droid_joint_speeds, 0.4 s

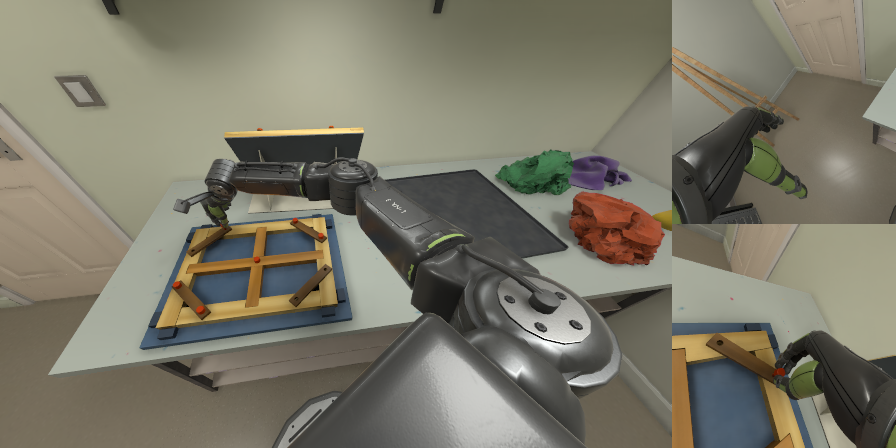R joints 82 18 -88 59 63 -53 34, 675 -79 71, 0 0 -100, 97 26 0, 7, tips 15 37 124, 23 59 125, 6 58 125, -10 43 56, -22 41 51. L joints 34 114 10 113 99 -100 52, 299 450 421, 0 -1 -100, -82 -57 0, 96, tips 15 12 123, 21 -106 124, 4 -106 125, -13 -107 122, -28 -104 102. Torso joints 378. Base. Head -38 45. Camera 85 -49 549, 55 -44 -71, -62 -78 0

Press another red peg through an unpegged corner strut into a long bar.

[-0.05, -0.01, 0.00, -0.04, -0.03, 0.05, -0.01, 1.00, 0.000, 0.000, 0.000, 0.000, 0.000, 0.000, 0.000, 0.000, 0.000, 0.000, 0.000, 0.000, 0.000, 0.000, 0.000, -0.01, 0.00, 0.00, 0.00, 0.00, 0.00, 0.00, 0.00, 0.000, 0.000, 0.000, 0.000, 0.000, 0.000, 0.000, 0.000, 0.000, 0.000, 0.000, 0.000, 0.000, 0.000, 0.000, 0.000, 0.000, 0.000, 0.000, 0.00, 0.00]
